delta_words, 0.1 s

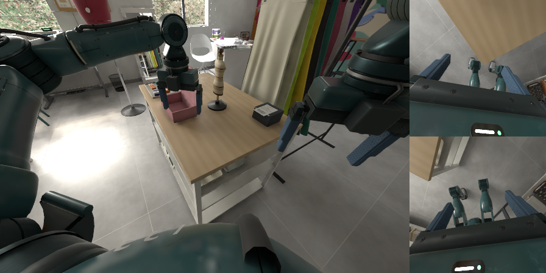R 207 187 168, 0 100 0, 96 0 -27, 110. L -77 241 411, 0 100 0, 96 0 -27, 110. Base. Head 16 42. Camera 481, 0 67 74, 100 0 0

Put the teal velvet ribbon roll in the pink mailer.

R right 1 away 1 tipaway 0 L right 0 B495537470 E500500
